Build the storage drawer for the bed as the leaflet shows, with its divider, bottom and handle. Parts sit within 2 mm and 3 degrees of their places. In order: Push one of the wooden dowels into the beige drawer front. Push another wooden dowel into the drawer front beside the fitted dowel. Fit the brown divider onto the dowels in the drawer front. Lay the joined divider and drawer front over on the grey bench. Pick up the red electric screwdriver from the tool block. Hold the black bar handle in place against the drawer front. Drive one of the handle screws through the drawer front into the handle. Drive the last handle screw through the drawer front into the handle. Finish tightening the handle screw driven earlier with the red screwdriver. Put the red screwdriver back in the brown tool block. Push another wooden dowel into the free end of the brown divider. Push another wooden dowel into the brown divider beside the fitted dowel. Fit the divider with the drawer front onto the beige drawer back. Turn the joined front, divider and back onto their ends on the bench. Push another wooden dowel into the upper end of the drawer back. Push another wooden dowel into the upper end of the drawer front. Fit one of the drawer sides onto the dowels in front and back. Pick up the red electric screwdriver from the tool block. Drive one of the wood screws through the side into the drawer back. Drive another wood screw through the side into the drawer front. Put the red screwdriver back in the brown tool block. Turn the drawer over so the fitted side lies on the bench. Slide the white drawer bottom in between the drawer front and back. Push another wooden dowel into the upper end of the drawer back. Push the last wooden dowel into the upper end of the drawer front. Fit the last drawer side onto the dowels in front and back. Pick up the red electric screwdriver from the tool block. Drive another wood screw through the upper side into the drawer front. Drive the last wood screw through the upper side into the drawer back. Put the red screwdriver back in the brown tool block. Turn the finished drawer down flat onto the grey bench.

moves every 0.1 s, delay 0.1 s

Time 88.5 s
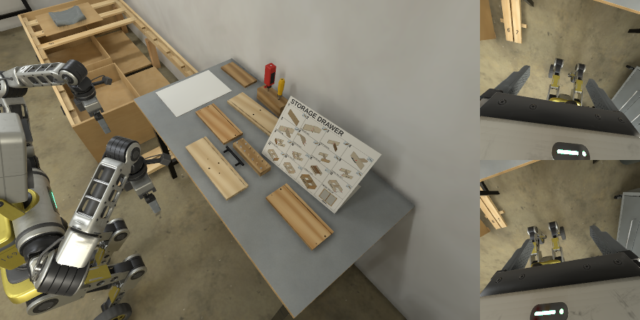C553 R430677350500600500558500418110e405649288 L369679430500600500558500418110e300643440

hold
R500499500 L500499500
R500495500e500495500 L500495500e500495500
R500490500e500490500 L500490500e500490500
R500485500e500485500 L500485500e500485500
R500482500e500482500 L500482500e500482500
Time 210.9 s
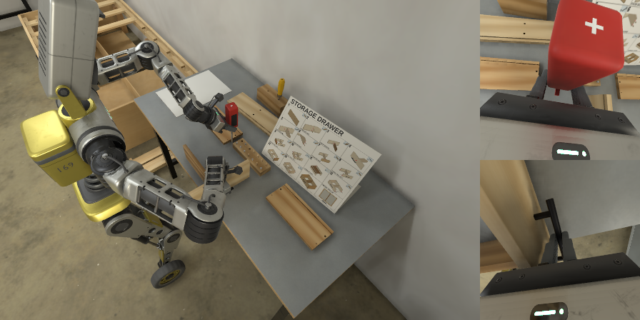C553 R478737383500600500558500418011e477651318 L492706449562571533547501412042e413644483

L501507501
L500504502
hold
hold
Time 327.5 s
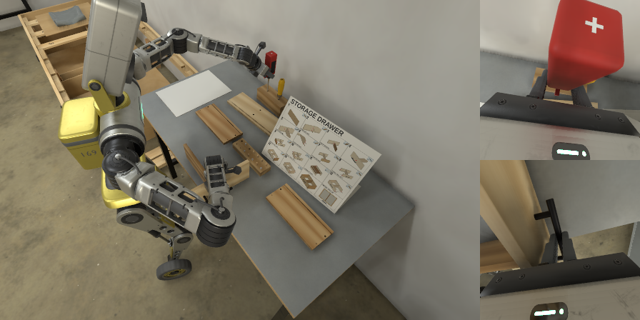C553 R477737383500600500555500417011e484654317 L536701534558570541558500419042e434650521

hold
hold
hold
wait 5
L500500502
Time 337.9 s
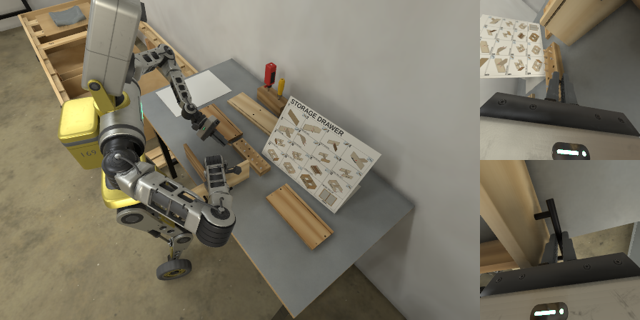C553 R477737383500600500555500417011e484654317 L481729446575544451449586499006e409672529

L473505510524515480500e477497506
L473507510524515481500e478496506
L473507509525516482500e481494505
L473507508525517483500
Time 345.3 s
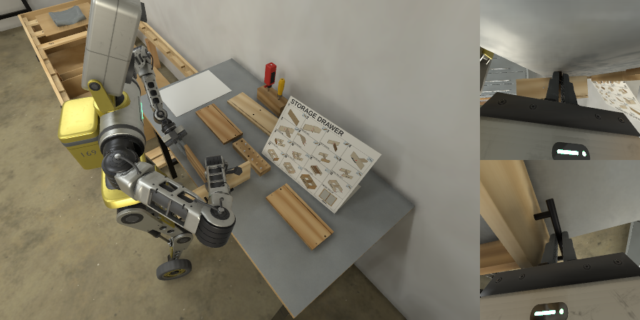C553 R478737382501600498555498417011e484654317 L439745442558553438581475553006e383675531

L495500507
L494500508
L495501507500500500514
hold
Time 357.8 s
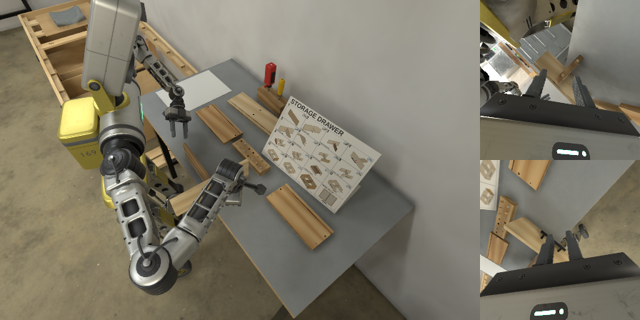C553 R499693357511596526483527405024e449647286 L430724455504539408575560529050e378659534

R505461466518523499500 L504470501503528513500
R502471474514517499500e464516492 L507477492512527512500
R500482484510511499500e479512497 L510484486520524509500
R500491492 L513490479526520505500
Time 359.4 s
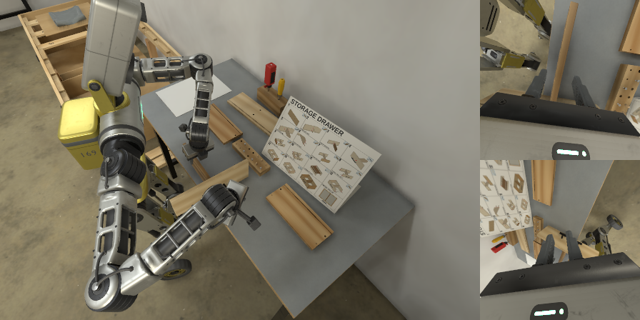C553 R500680345522588542460548422024e432653281 L456720415485596523583500556050e463652473

L498513501
L499507501
hold
hold
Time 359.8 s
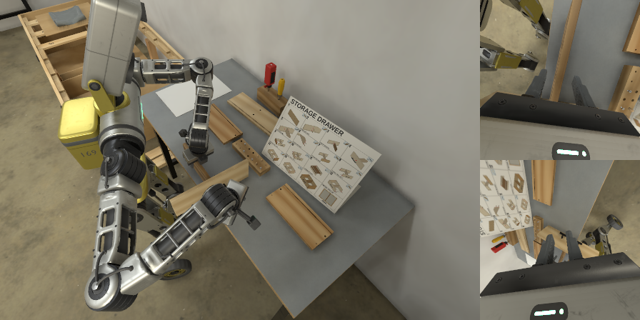C553 R500680345522588542460548422024e432653281 L456724415485596523583500556050e463653472

hold
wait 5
L499504501
L498509503
L496517506
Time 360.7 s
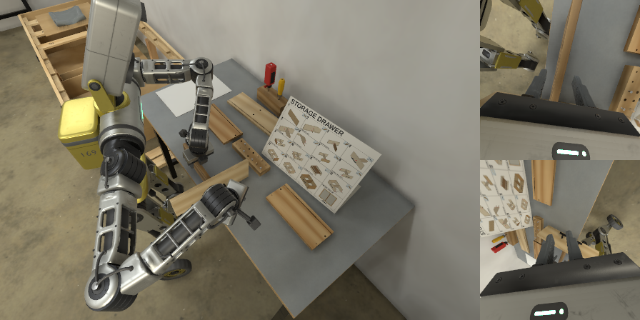C553 R500680345522588542460548422024e432653281 L455726416485596523583500556050e462654473

L495523508501501500500
L494526508
L495525508
L496519507
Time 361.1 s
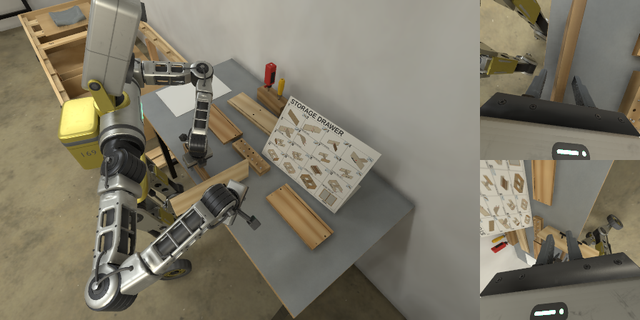C553 R500680345522588542460548422024e432653281 L453736419485596524584500555050e462660474

L497512504500500500460
L499506502500500500460
L500502501500500500470
hold
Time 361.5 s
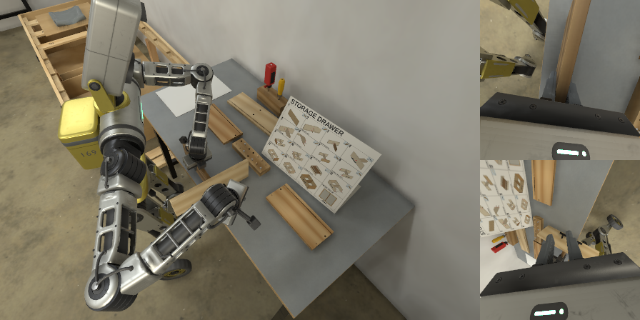C553 R500680345522588542460548422024e432653281 L452739420485596524583500555015e461661475

L500500500
L500497500
L500492500
L499483500498500500500
L499474501493499501500
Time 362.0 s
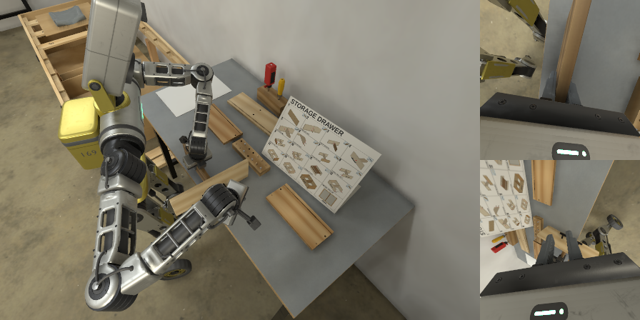C553 R500680345522588542460548422024e432653281 L452738421484595525584500555015e461660475

L498468504487499504500
L497468507482498508500
L497471510479497509500
L498474513476496509500
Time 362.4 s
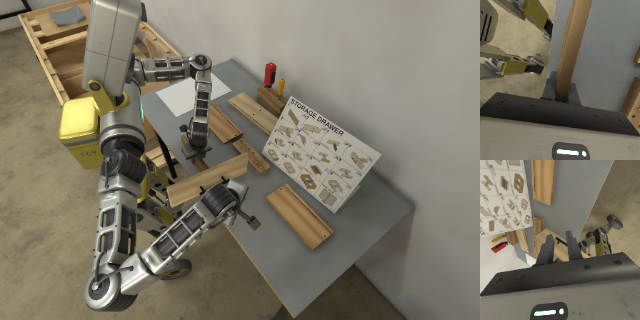C553 R500680345522588543460548422024e432653281 L451725423474596507582518555015e456657492

L500476514474495507500
L503477514474493506500
L505477514475492503500
L507478515475491501500
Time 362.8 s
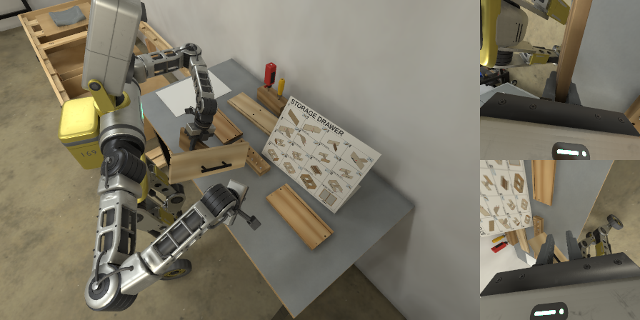C553 R500680345522588543460548422024e432653281 L451716429464588470574547549015e440660514

L508479516475489499500e453505536
L510480517476488497500
L513480517477486495500
L514482517479485493500
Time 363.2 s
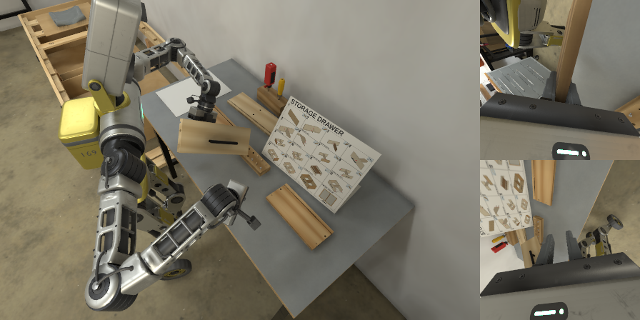C553 R500680345522588543460548422024e432653281 L455707436473572436567562541015e420663527

L516483519481484492500
L517484520482483491500
L519486521484481489500
L520488522487480488500
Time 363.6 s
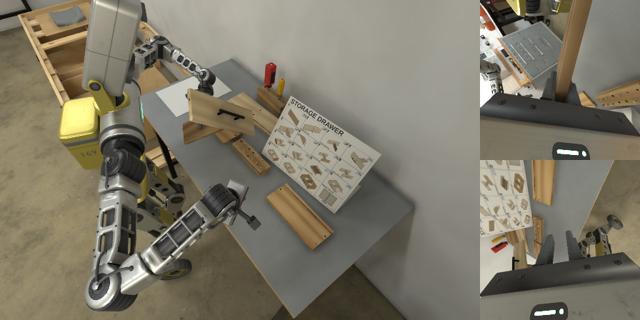C553 R500680345522588543460548422024e432653281 L462701444500552414563566540015e401664533

L522489523490479488500
L523490524492478488500
L524491524494477488500
L524493525496477488500
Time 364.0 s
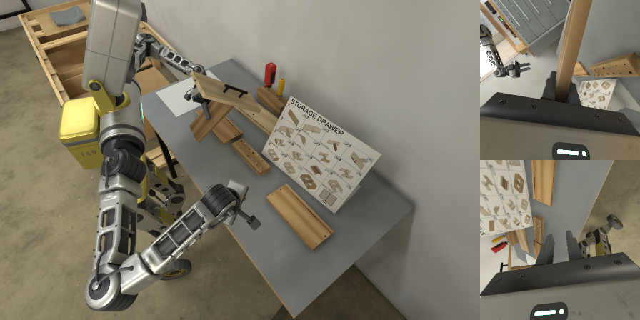C553 R500680345522588542460548422024e432653281 L471697455536536414559563551015e388661535

L525495527499477488500
L526496528501476489500
L526497528503475490500
L526498529504475491500
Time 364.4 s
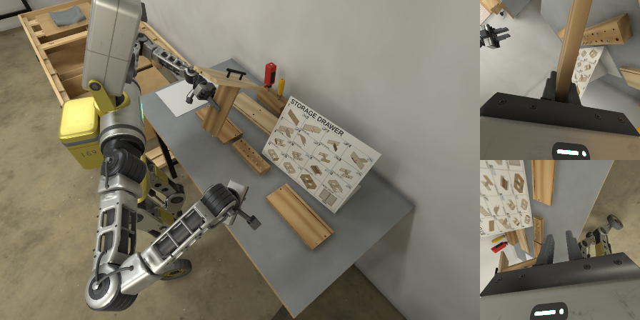C553 R500680345522588542460548422024e432653281 L482695466569526432546556568015e382661534

L526500529506476493500
L526501530507476494500
L526500530509475495500
L526501530510475496500
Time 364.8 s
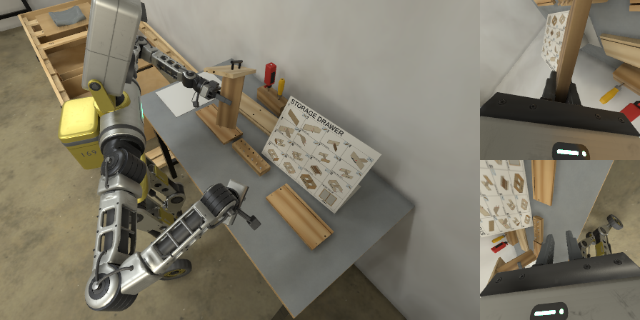C553 R500680345522588542460548422024e432653281 L493696479590523464522547585015e384666533

L526502530511476498500
L526504530511476500500
L525504531512476501500
L525505530512476502500
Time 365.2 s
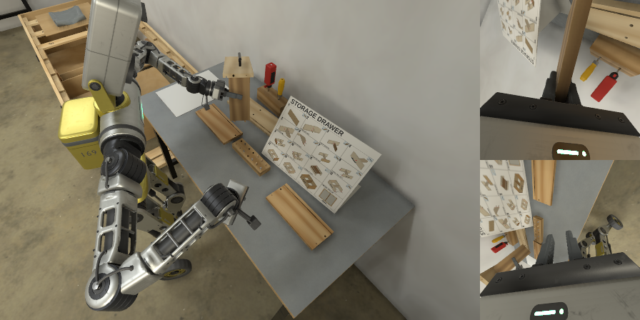C553 R500680345522588542460548422024e432653281 L504698492597525502489534593015e395673531

L525506530512477504500
L525507530512477506500
L525508530512477507500
L525509528512479507500
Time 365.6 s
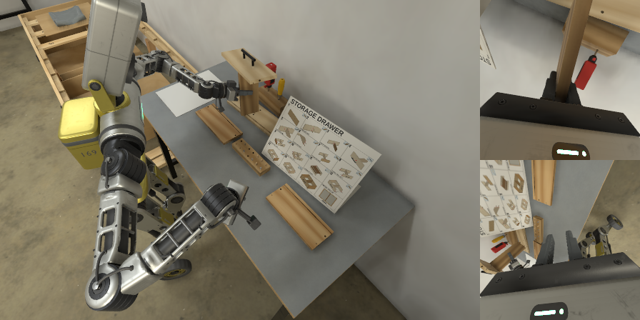C553 R500680345522588542460548422024e432653281 L515702505587529540455516588015e411681524

L521511523510483506500
L516512517507487504500
L508514510504493502500
L503513504502497500500
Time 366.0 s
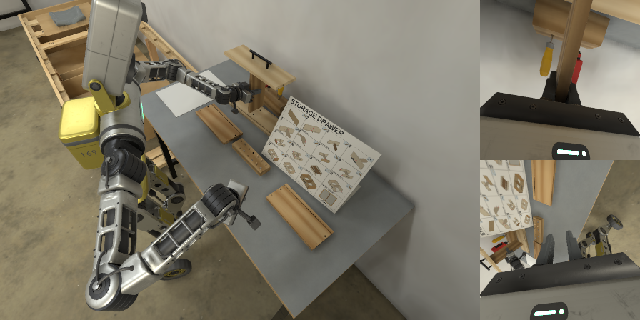C553 R500680345522588542460548422024e432653281 L523708514572531562435501576015e422685517

L500510501
L500505499
L500501500
hold
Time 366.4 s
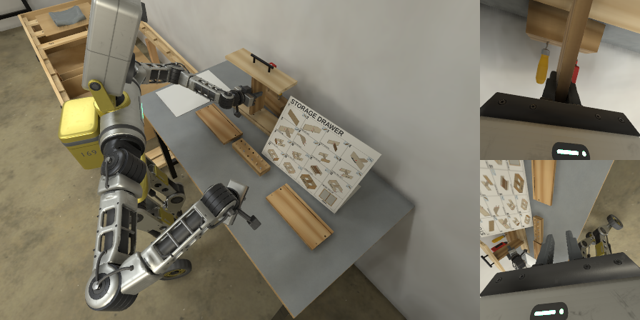C553 R500680345522588542460548422024e432653281 L524713515571530563434500575015e422687516

hold
hold
L500498499501500500500
hold
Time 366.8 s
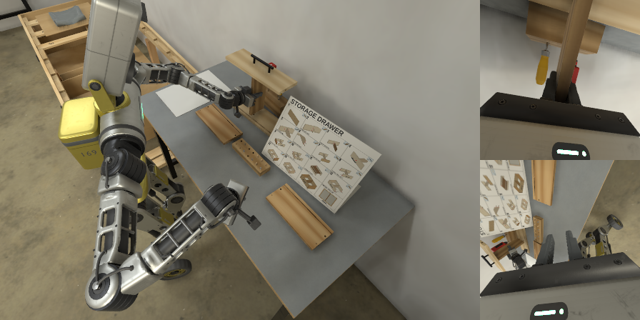C553 R500680345522588542460548422024e432653281 L524713515571530563434500575015e422687516

hold
hold
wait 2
L499499500501501498500
L498500501502501497500
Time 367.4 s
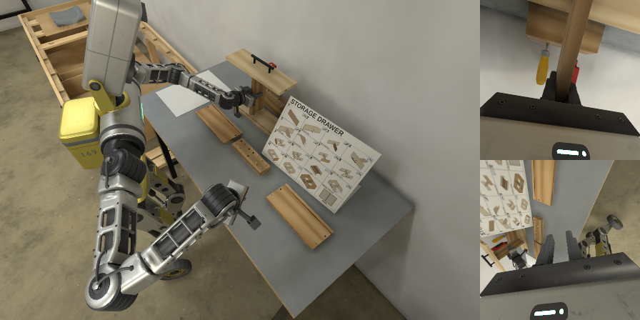C553 R500680345522588542460548422024e432653281 L524713515571530563434499575015e422687516

L498502502
L498504502501500499500
L499506501501500499500
L499509501
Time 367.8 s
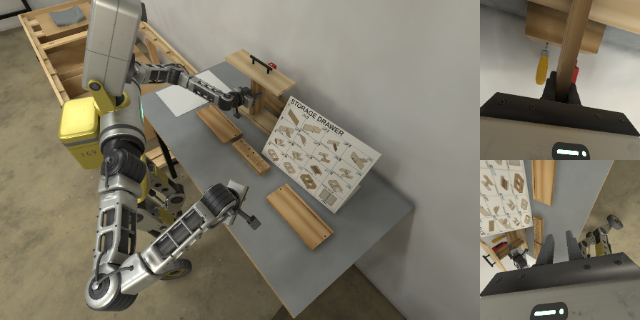C553 R500680345522588542460548422024e432653281 L523714515573527563435500576015e421688516

L500511501
L501512502
L500513502
L500513502
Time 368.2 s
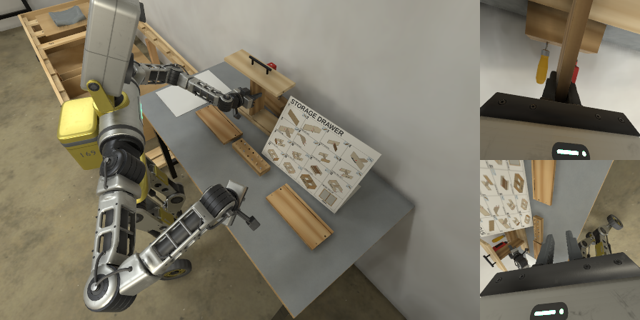C553 R499680345522588543460548422024e432653281 L523714515573525563435500576015e421688515

hold
hold
hold
L500510502
L500507502
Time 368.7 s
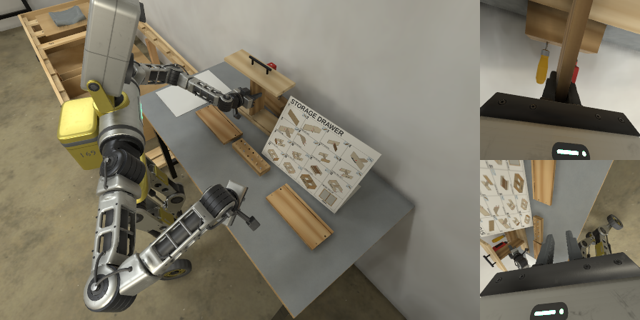C553 R499680345522588543460548422024e432653281 L523714515573525563435500576015e421688515

L500502502
L500497502
L500494501
L500491500
